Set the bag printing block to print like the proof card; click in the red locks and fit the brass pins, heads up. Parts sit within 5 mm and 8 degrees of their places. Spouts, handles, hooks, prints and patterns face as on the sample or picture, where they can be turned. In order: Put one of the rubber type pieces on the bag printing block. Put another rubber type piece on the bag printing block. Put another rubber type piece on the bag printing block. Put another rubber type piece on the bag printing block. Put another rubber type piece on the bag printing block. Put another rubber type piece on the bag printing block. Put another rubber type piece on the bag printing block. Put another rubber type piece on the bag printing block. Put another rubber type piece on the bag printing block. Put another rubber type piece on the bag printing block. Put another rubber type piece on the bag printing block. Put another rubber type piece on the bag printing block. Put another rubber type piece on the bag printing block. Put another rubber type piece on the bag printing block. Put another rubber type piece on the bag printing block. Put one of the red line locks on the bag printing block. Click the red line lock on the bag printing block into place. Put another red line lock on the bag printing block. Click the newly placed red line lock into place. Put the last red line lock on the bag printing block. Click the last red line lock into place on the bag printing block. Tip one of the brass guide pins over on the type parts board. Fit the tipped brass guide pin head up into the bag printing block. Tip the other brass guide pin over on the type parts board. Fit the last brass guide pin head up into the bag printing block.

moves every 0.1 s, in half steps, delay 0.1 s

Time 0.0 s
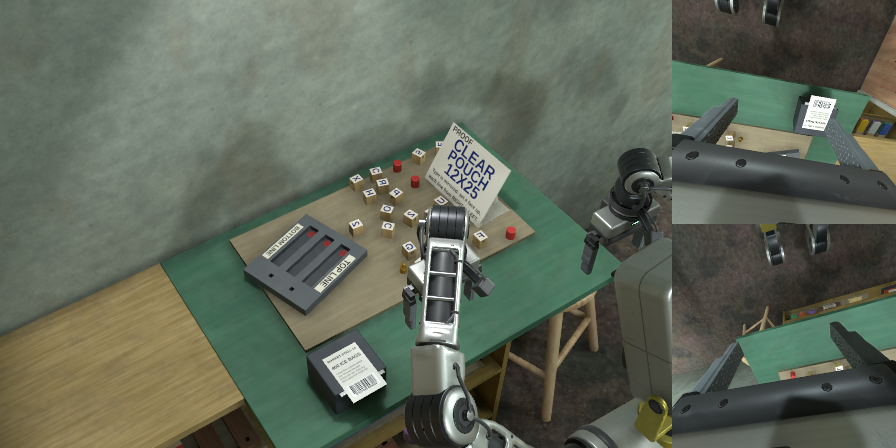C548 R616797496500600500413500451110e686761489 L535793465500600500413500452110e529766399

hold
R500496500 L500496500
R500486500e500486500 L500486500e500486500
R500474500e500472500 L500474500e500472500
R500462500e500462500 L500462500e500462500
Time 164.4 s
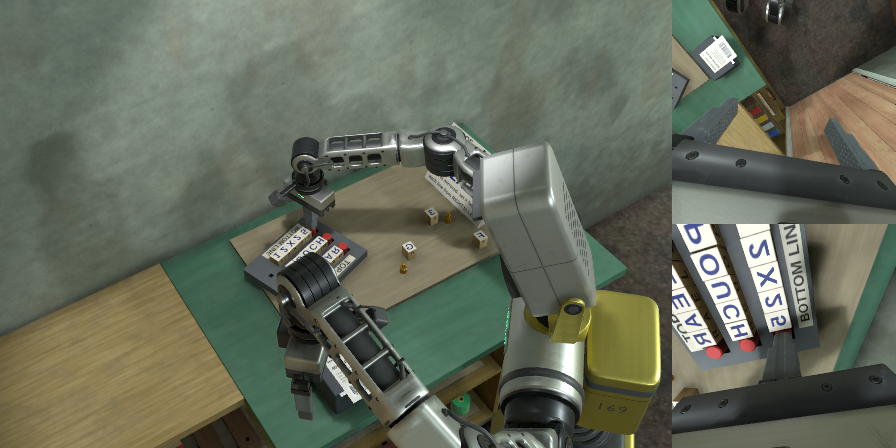C548 R473851569499600500423499564000e544788562 L485754407500600500478500403110e529727359

R501488503
R500484500
R501486498
hold
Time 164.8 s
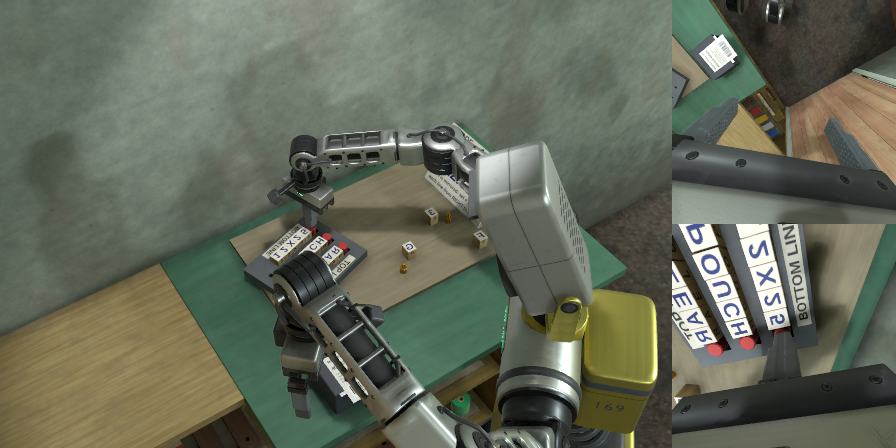C548 R473849569500600500423500564000e545787562 L484754408500600500478500403110e529727359

hold
hold
hold
R503490499501500498526
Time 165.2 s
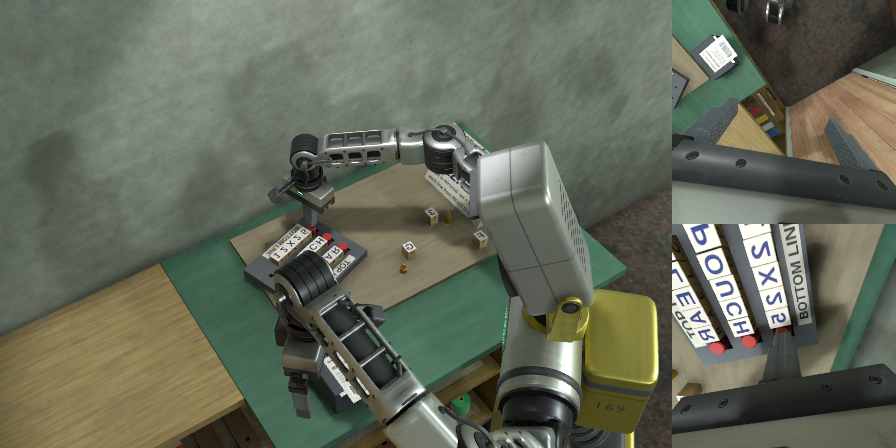C548 R473849569500600500423500564000e545787562 L484754408500600500478500403110e529727359

R508484497499506497500
R524486488495522490500
R546494475492540482500
R571498461489558472500
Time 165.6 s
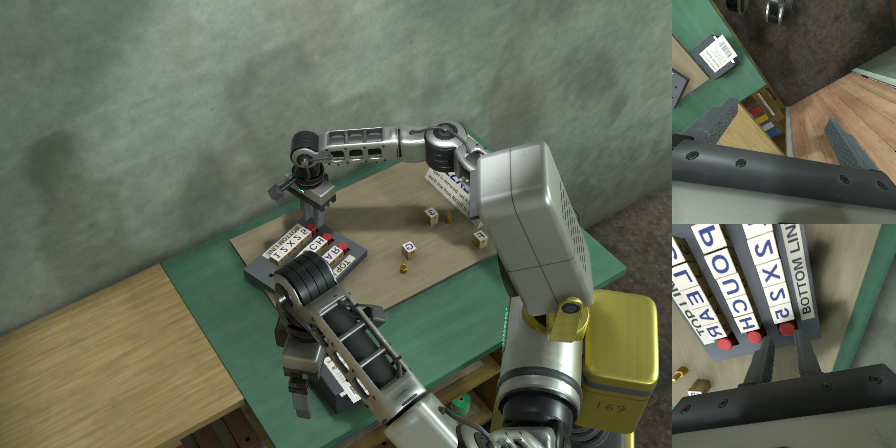C548 R477846567505600498430505572026e547786563 L484754408500600500478500403110e529727359

R592498452491572464500
R600498449495576459500
R603498446500574457500
R603500446504572452500
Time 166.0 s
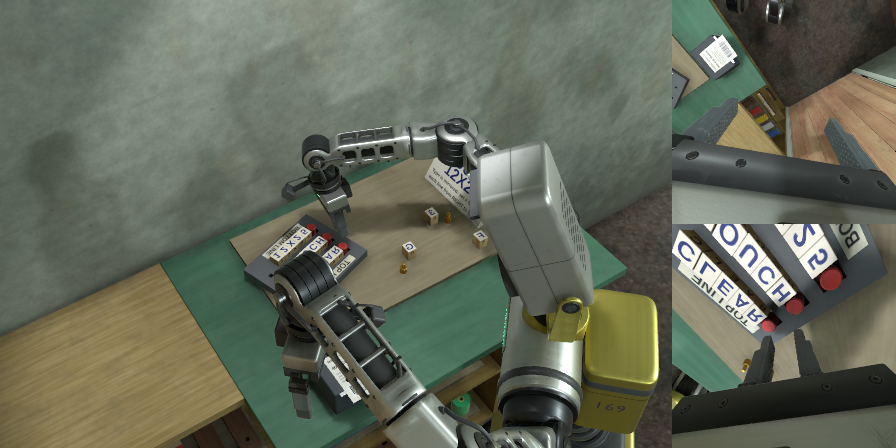C548 R496846557526595485478521595026e555787568 L484754408500600500478500403110e529727359

R600504447507572449500e535500516
R595510449512568449500
R589516454514562449500
R568516464512546459500
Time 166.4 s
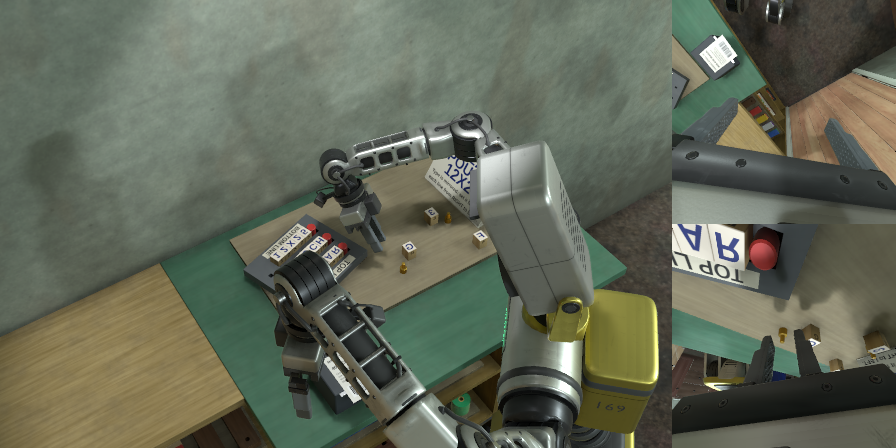C548 R514847548545585474528515595026e560787570 L484754408500600500478500403110e529727359

R541512478508528473500
R519506490505514487500
hold
hold
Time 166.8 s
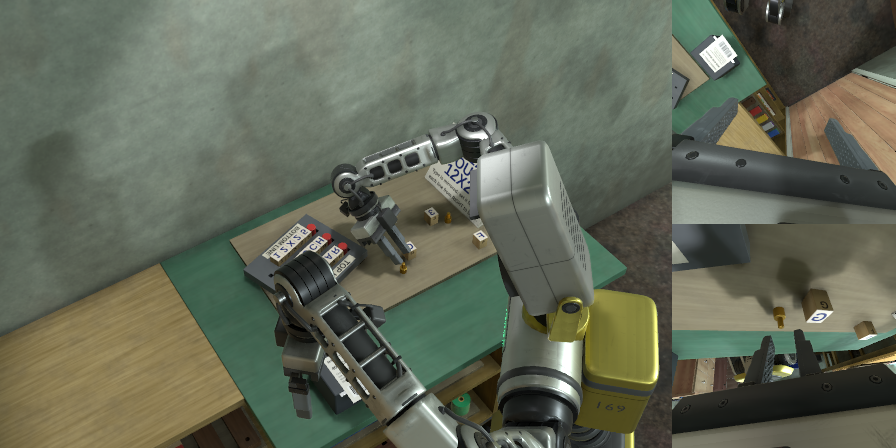C548 R525849542555577467552500585026e564789571 L484754408500600500478500403110e529727359

hold
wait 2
R498502499
hold
hold
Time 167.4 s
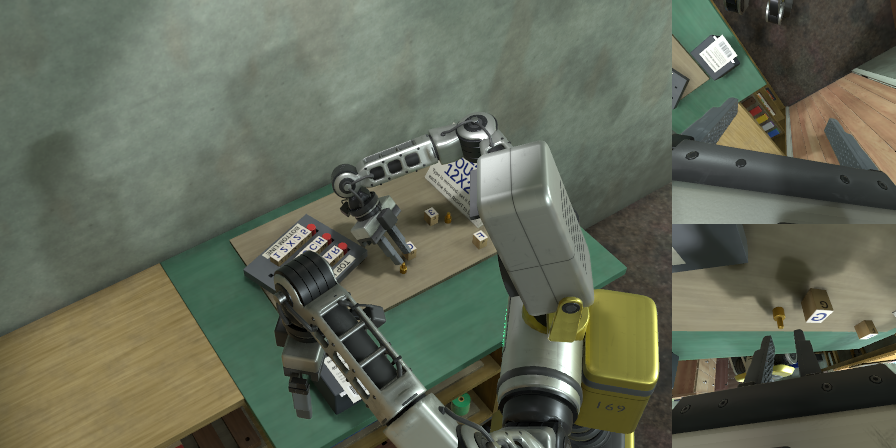C548 R524849542555577467552500585026e563789571 L484754408500600500478500403110e529727359

hold
R498514499
R496526500
R496534500
R497534501
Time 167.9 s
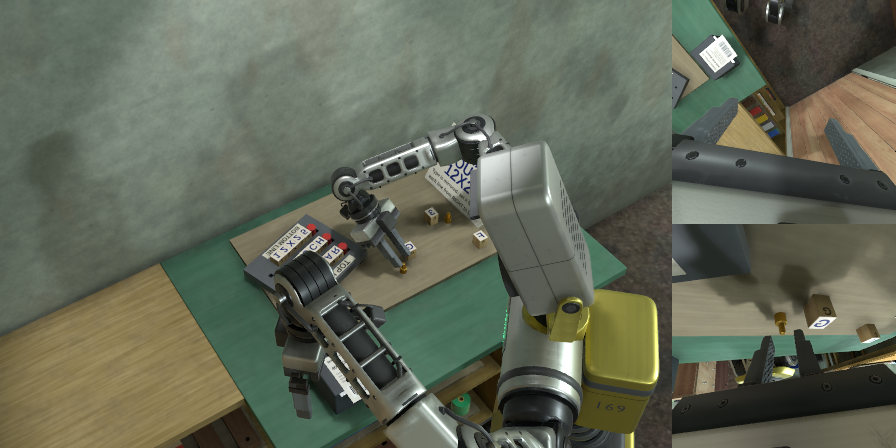C548 R524852542555577467552500585026e562790571 L484754408500600500478500403110e529727359

R500528500
R500518500
hold
hold
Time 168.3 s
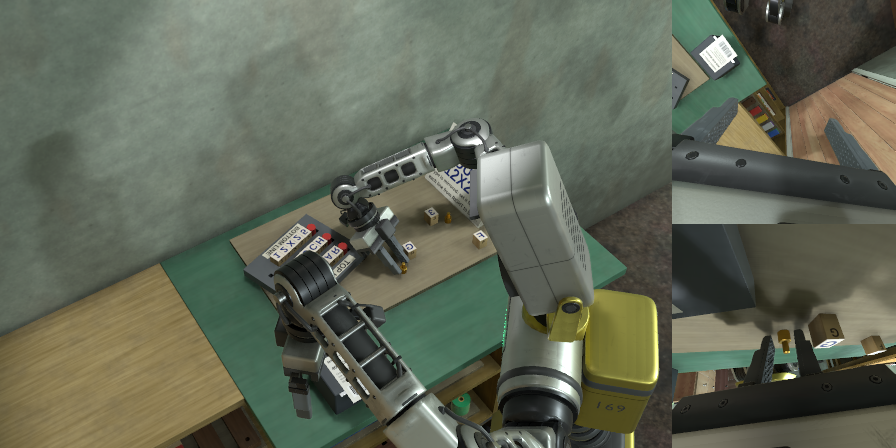C548 R524858542555577467552500585026e561792570 L484754408500600500478500403110e529727359

R500500500500500500474
hold
hold
hold
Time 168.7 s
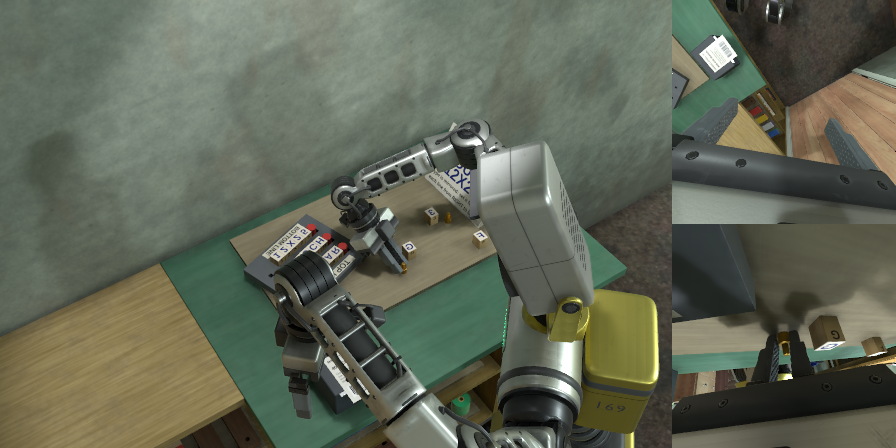C548 R524858542555577467552500585014e561792570 L484754408500600500478500403110e529727359

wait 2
R500486500
R500470500503502499500
R500452504517508496500
R497446512536518491500
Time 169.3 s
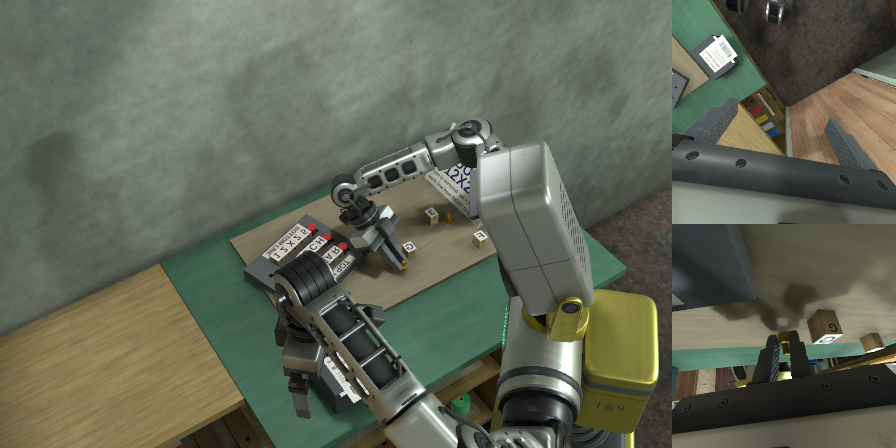C548 R524854542555577468553498585014e562790571 L484754408500600500478500403110e529727359

R492462531558528489500
R485484550571534489500
R480498567578538494500e476478490
R478500582580540499500e474470490 Le499498497
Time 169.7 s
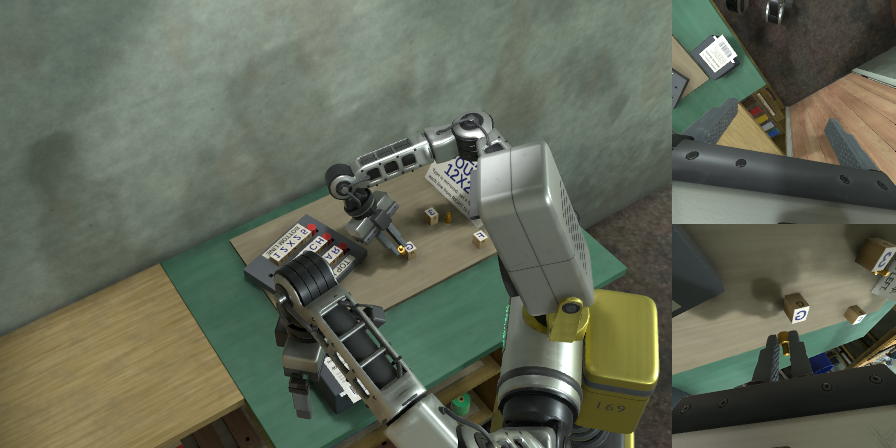C548 R522847549556582487566465567014e560786570 L484754408500600500478500403110e529727359

R478500588581542506500e478470489
R479500591581542513500e484480492
R481502591578540520500
R484506590578538526500
